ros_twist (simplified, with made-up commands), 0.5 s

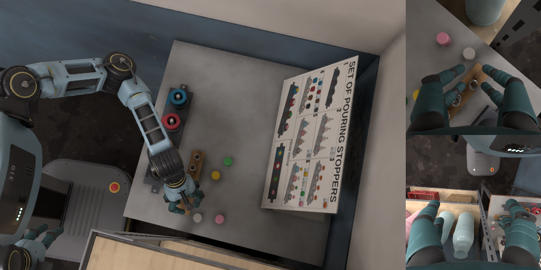R 234 -134 348, 0 0 -100, 0 100 0, 112, tips 19 -66 131, 19 66 131, -19 66 131, -19 -66 131. L 500 60 44, 24 -35 -91, -82 -58 0, 29, tips 19 23 131, 19 -22 131, -19 -22 131, -19 22 131. Base. Camera 573 -37 1295, -5 24 -97, 99 16 -1

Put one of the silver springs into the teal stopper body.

right_twist: {linear: {x: 0.000, y: 0.000, z: 0.000}, angular: {x: 0.00, y: 0.00, z: 0.00}}
right_gripper: {position: 0.112}
right_thumb: {thumb_x: 0.000, thumb_y: 0.000, thumb_z: 0.000}
right_index: {index_x: 0.000, index_y: 0.000, index_z: 0.000}
right_middle: {middle_x: 0.000, middle_y: 0.000, middle_z: 0.000}
right_ring: {ring_x: 0.000, ring_y: 0.000, ring_z: 0.000}
left_twist: {linear: {x: 0.000, y: 0.000, z: -0.004}, angular: {x: 0.00, y: 0.00, z: 0.00}}
left_gripper: {position: 0.017}
left_thumb: {thumb_x: 0.000, thumb_y: -0.012, thumb_z: 0.000}
left_index: {index_x: 0.000, index_y: 0.010, index_z: 0.000}
left_middle: {middle_x: 0.000, middle_y: 0.008, middle_z: 0.000}
left_ring: {ring_x: 0.000, ring_y: -0.011, ring_z: 0.000}
cmd_vel: {linear: {x: 0.000, y: 0.000}, angular: {z: 0.000}}
